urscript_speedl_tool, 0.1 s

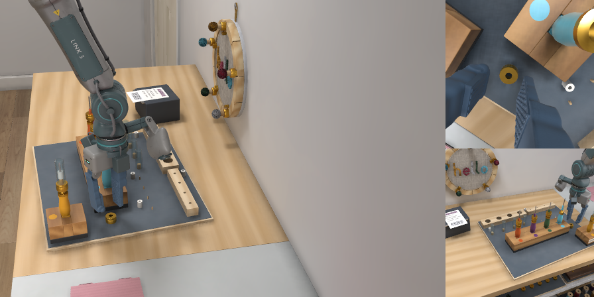R -213 760 1049, 0 100 0, 76 0 65, 34. Base. Camera 822, 2 51 86, 100 -4 0

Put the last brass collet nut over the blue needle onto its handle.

speedl(in_tool([-0.002, -0.004, 0.039, 0.00, 0.00, 0.00]), a=5)
rq_move(159)
set_base([0.000, 0.000, 0.00])
